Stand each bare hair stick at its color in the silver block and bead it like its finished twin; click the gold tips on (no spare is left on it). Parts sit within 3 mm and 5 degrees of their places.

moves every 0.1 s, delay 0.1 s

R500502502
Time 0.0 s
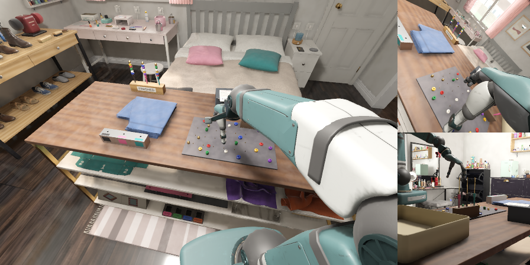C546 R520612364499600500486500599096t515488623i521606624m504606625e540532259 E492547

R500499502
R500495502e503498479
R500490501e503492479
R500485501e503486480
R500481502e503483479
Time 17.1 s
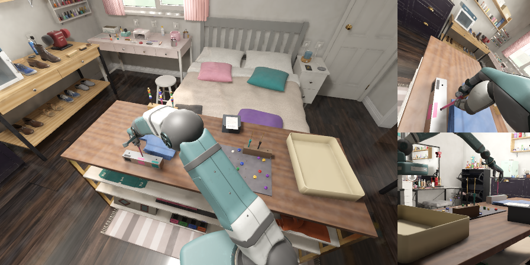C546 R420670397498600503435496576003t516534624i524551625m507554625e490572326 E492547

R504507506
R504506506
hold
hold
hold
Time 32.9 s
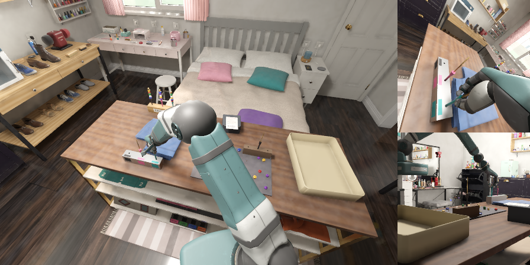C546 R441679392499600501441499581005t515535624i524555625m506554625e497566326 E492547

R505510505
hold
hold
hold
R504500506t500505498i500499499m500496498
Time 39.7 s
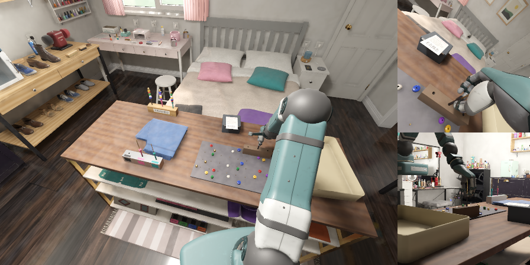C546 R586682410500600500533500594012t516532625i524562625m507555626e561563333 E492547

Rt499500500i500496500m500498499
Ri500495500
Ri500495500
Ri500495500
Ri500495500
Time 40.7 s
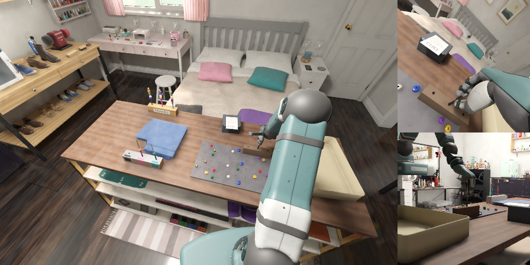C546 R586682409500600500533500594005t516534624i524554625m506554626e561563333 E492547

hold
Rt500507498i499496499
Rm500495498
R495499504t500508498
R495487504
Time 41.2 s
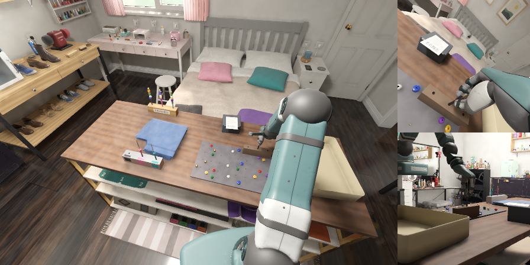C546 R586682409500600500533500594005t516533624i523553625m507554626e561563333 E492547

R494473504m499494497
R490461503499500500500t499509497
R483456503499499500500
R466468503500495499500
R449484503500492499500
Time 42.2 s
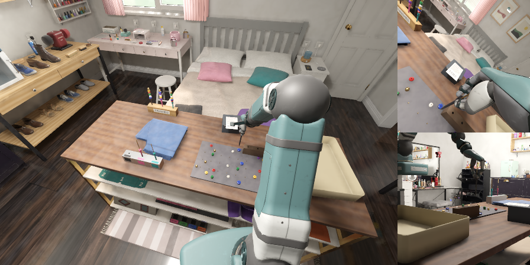C546 R554660409501600501512499599004t515534624i523553625m507553626e546549322 E492547

R438499500500489500500
R439499500500489500500
R440500500500488500500
R440500500500488500500
R440500500500489500500
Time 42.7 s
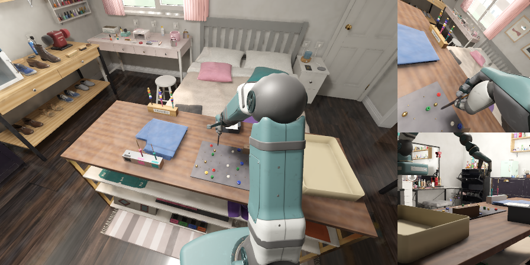C546 R524659408501600502490498600004t515534624i523553625m507553626e535547321 E492547

R441499499500489501500
R442499499500489501500
R442500500500489501500
R443500500500489501500
R443500500500489501500
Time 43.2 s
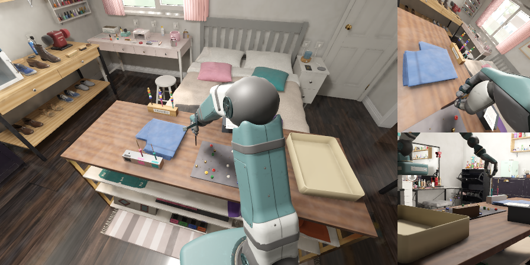C546 R493659406500600502470498595004t515534624i523553625m507553626e524549322 E492547

R445499500500489501500
R445499499500490501500
R445499500501490501500
R446500500500490501500
R446500501500491501500
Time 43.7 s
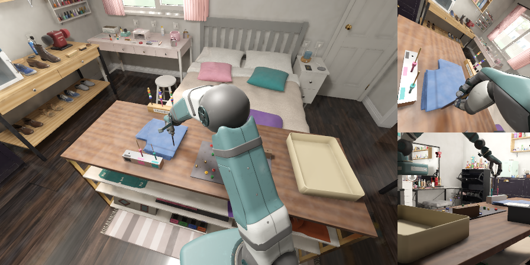C546 R459657405500600503451498587004t515534624i523553625m507553626e510555323 E492547

R446502501500491501500t499510497m499493496
R447504501500491501500
R448506502500491501500
R448508503500492501500
R448511503500492501500
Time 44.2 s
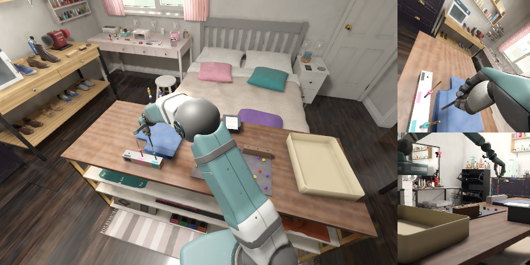C546 R429659403500600503438498579004t515534624i523553625m506553625e496566326 E492547

R449513503500492501500
R450514503500493502500
R454513503500494502500
R465511504500495501500
R476509506500496501500
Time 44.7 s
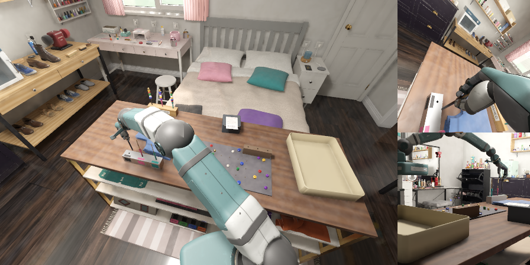C546 R404665402499600503430497571004t515534624i523553625m506553625e485581327 E492547

R486506506
R494503507500498502500
R499502508
hold
hold
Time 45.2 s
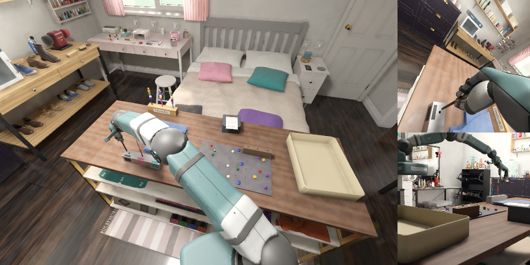C546 R398666401498600504428496569004t515534624i523553625m506553625e481589328 E492547

hold
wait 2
R505501508t498510497
R506501509
R507501510499500500500
R507501510
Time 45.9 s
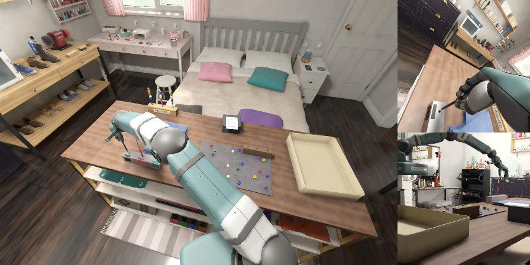C546 R399666402499600504428496570004t514534624i523553625m506553625e481588328 E492547

hold
hold
hold
R503502508
R503503509499500501500
R503504509
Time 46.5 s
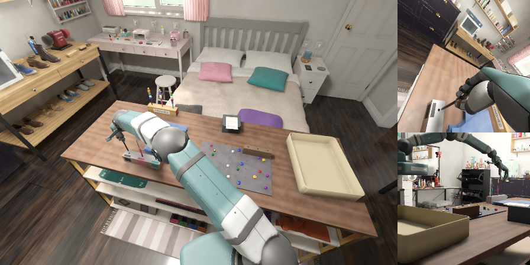C546 R399667402499600504429496570004t514534624i523553625m506553625e481588328 E492547

R503504509499501501500
R504504508499501502500
R504504508499501502500
R503505508499501501500
R503506509498501501500
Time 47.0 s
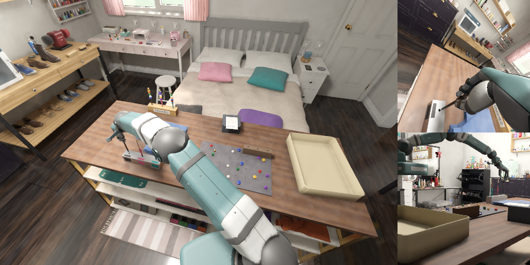C546 R399668403497600503431496572004t514534624i523553625m506553625e481589328 E492547

R503506509
R503507508
R503507507
R503507507
R503507508
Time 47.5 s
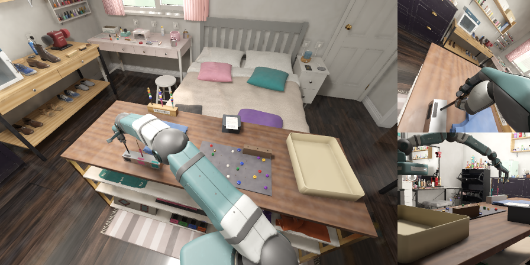C546 R400671403497600502431496573004t514534624i523553625m506553625e481590329 E492547

R503507508
R503505508
hold
R503502508
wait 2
R503509507
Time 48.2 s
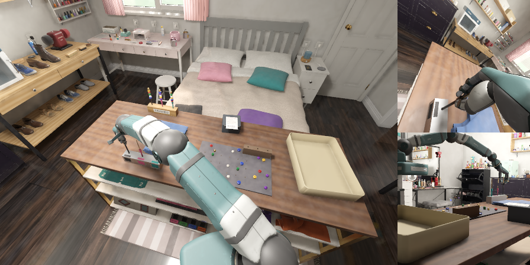C546 R400673403497600502431496573004t514534624i523553625m506553625e481592329 E492547

R503516507t500509498m499492496
R502519507
R502518508
R502517508
R503516507
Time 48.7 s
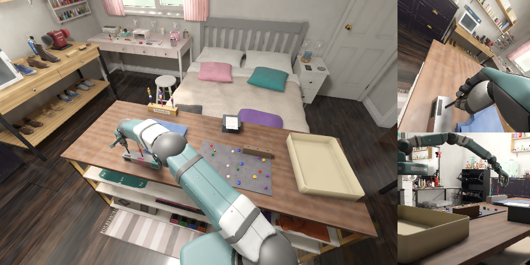C546 R399680403497600502431496573004t514534624i523553625m505553625e480597330 E492547

R503510508
hold
hold
hold
R502500507t500505499i500499500m500496498
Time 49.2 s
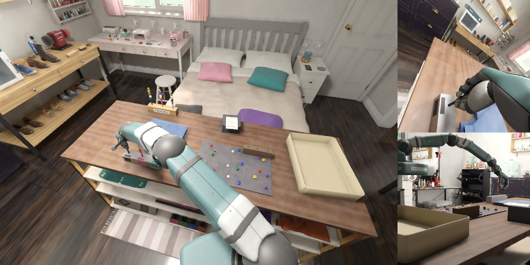C546 R400683403497600502431496573004t514534625i523553625m505553625e480598330 E492547

R502497507t500499500i500499500m500499500
R503489508t500498500i500502500m500502500
R503480508t500496500i500504500m500504500
R503470508t500491500i501514500m500514500
R503464507t501486500i500518500m500519500
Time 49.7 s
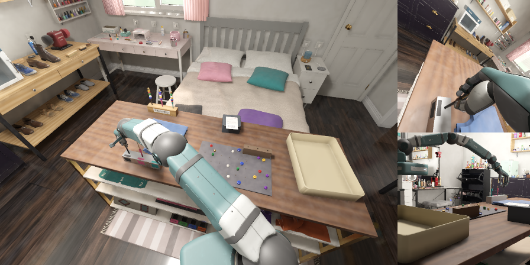C546 R399676403497600502431496573010t514530625i523555625m505556625e480594329 E492547

R503462508t501492500m501514500
R503464508i500508500
R503471508
R503480508
R503491508t500501500
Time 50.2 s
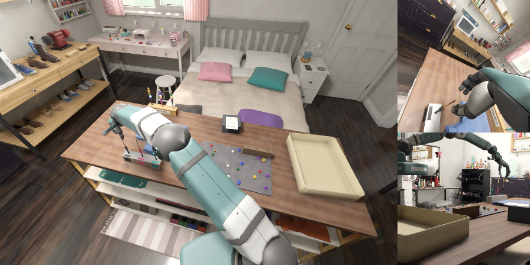C546 R399657403497600503431496573036t515521625i524572625m506572625e482585327 E492547

R503498508
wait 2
Rt500499500i500502501m500499499
Rt500492501i499510502m499491494
Rt500480501i496522501m499476477
Rt500471499i494528498m499475462
Rt500473497i494524496m499482459
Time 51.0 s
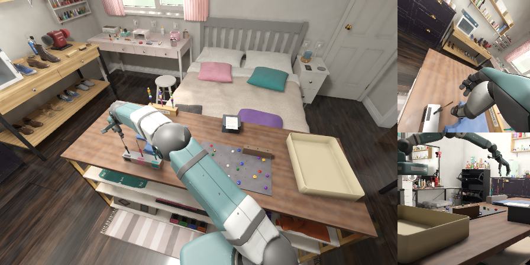C546 R399656402497600502431496573042t515514626i523582627m507561618e483584327 E492547

Ri495514497m500494471
Ri496506498m501497489
Rm501500495
hold
R510501506499500501500t500515501i499490501
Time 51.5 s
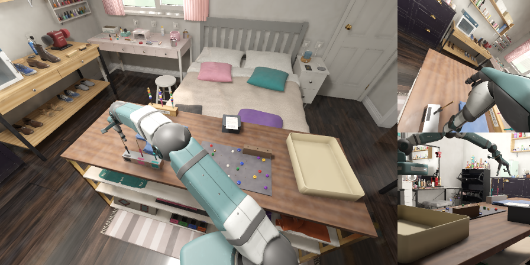C546 R399656402497600502431496573070t515488623i515603624m506543576e483584327 E492547

R524501502499502501500t500517500i500487501m500500499
R539501498498504502500t500516497
R550502495497506502500t500511492i500490492
R556504494497507502500t501512484i500490485
R558507493497508502500i501489483
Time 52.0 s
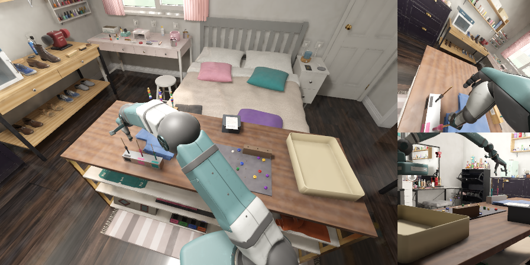C546 R415656398494600501438496578041t515508619i515586622m506544574e492566323 E492547

R559510492497508502500t501511490i501491489
R559513492497508501500t500510496i501490495
R558516493497508501500t499500500i499500500
R557518493497509502500t500503498i501497498m500500497
R556520492498509502500t500501499i500497499m500499500
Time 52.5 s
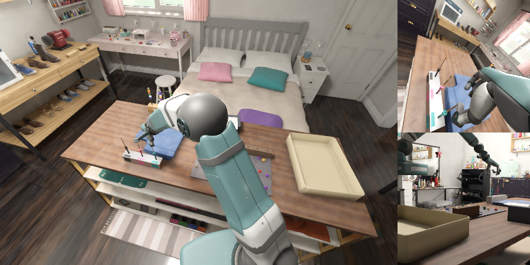C546 R444662391491600499451496587023t516520607i516574608m506544574e505554319 E492547

R556521492498509502500t501503499i501495499m500500501
R556521493498510501500t500502500
R556521492498510502500t500501500i500499500m500501500
R556521492498511502500t500503499i500498499m500500498
R556522491498511502500t500499500i500499500m500500499
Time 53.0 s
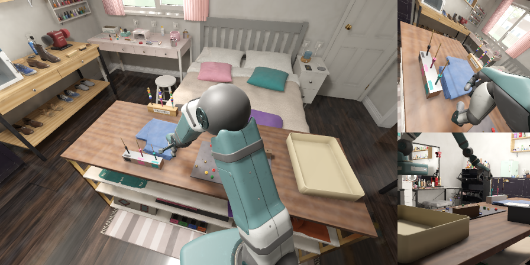C546 R471672383487599499469497595018t516523606i517570607m506544574e514550319 E492547

R555522491498512502500t500501500i500497500m500500499
R556521491499512502500t501500501i500501501m500500501
R556521491499513502500
R555522490499513502500
R555522489499514502500
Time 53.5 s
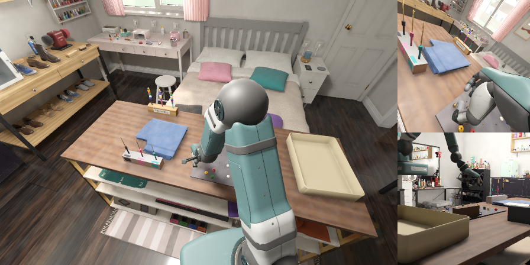C546 R498683377482598501493498600017t517524607i517569608m506544574e523552325 E492547

R554521489499515502500
R554521489499515502500
R554521489500516501500
R553522488500517502500
R552522488500517502500
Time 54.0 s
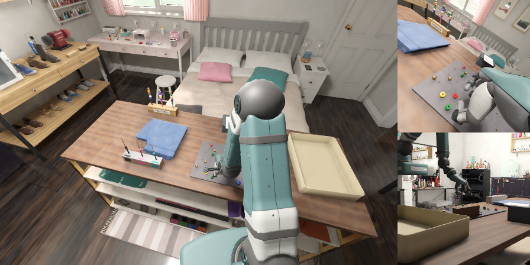C546 R526693370479598506521499598017t517524607i517570608m506544574e536558333 E492547

R550521488500517501500
R548520488500517501500
R540518490500515501500
R529514493500512501500
R518510497500508500500
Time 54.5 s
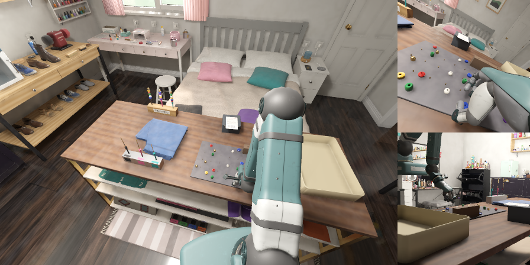C546 R551703363478597512549500587017t517524607i517570608m506544574e553567339 E492547

R509506499500504499500
R503504501500502499500
hold
hold
hold
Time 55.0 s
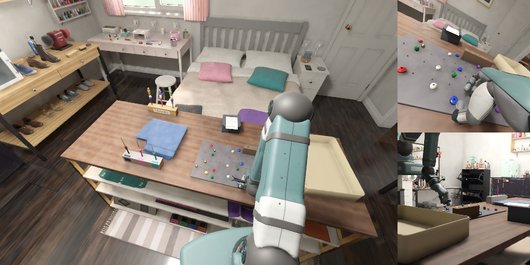C546 R556704362479597514554500584017t517524607i517570608m506544574e556569339 E492547

hold
R495502502
R494502501
R492502500
R491502500
R492502500500500500500
R493502501
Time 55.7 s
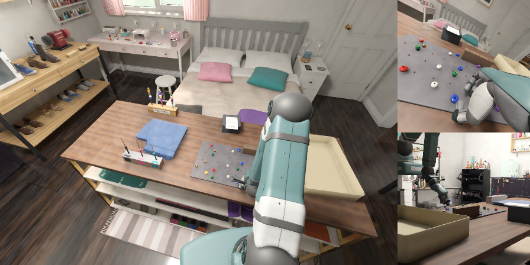C546 R555705360479597514554500584017t517524607i517570608m506544574e556569340 E492547

hold
hold
R491508507500499500500
R487514510500498500500
R489515509
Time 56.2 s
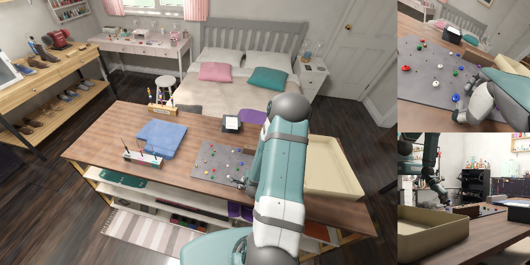C546 R554706361478597514553500585017t517524607i517570608m506544574e555570341 E492547

R493513505
R495510502
R495507502
R495505502
hold
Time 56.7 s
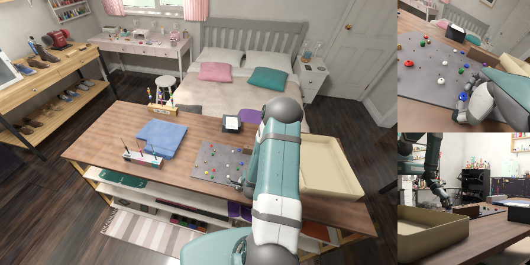C546 R553711362478597514552500585017t517525607i517570608m506544574e555576344 E492547

hold
Rt500505500i500495500
hold
R495502503
Ri501495500
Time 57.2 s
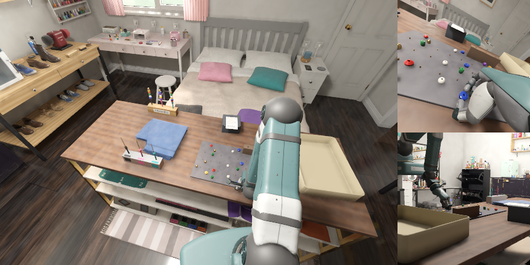C546 R553711362478597514552500585011t518528606i517565608m506544574e555576344 E492547

Ri501495500
Rt500497500i501495500
Ri500495500
Ri500495500
Ri500495500
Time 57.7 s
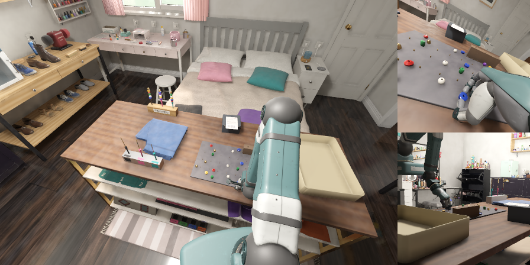C546 R553711362478597514552500585009t517527606i518559608m506544574e554576344 E492547

Rt500501500i500499499
Rt500504499i501498498m500500499
Rt500507498i501496497m500500497
Rt500507498i501494497
Rt500505498m500500497
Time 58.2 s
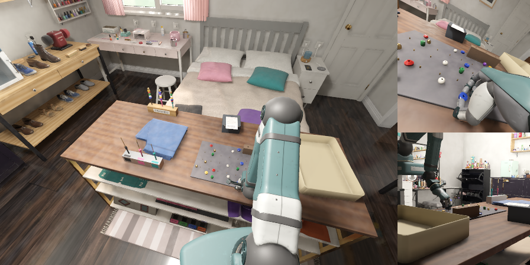C546 R553711362478597514552500585006t518530606i519558608m506544572e555576344 E492547

Rt500503498i501493497m500500497
Rt500500499i501495498m500500497
Rm500500497
Rm500500497
Rm500500497
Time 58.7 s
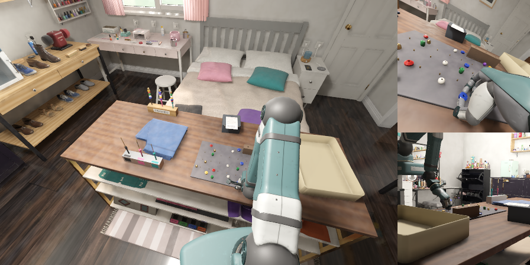C546 R553711362478597514552500585007t518529606i518558608m506544567e555576344 E492547

hold
hold
hold
R494502502
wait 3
R495489503
R492475503500499499500
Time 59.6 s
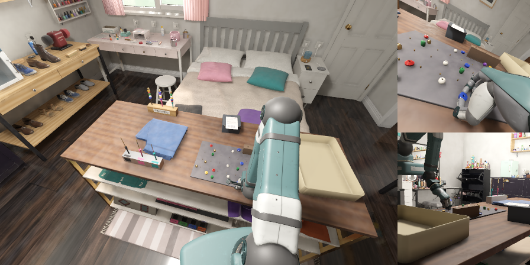C546 R552711362478597514552500585007t518529606i518558608m506544565e554574343 E492547

R481468506500495499500
R467468510499491500500
R456474514499489500500
R450480515500487500500t500502499m500501500
R448483515500486500500t500503499i501494498m500501499
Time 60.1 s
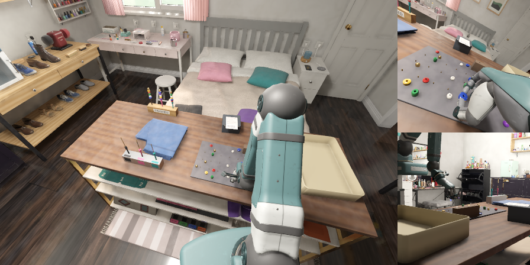C546 R540695366476597510539500592007t518529606i518558608m506544565e541558333 E492547

R447484515500487501500t500504498i501494497m500501498
R448484516500487501500i501493497
R448483516500487501500t500505497i502492496
R449483515500488501500i502491495m500500499
R449483515500488501500
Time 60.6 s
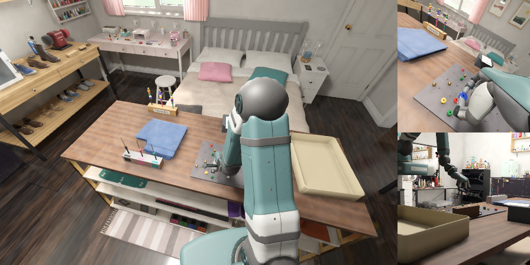C546 R513685374474597504516500599006t518531607i519559609m506545563e527551325 E492547

R450483515500489501500
R451483515499490501500
R452483515500490501500
R453483515500490501500
R453483516500491501500
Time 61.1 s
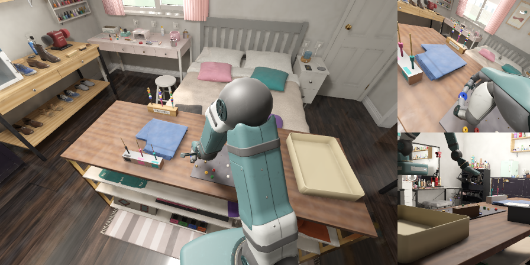C546 R489676380474597499498500600006t518531607i519559609m506545563e520549320 E492547

R453483516500491501500
R453485516500492501500
R453486516499492501500
R452488517500492501500
R452491518500492501500
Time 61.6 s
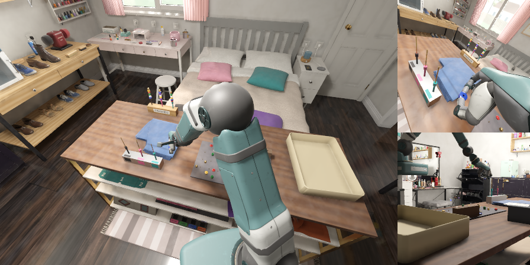C546 R459665387474597495481500598006t518531607i519559609m506545563e509552318 E492547

R452493518500493501500
R453495519500494501500t499503497i501492496
R452498519500494501500t499504496i501491495
R452500519500494501500t499504497
R452501519500494501500
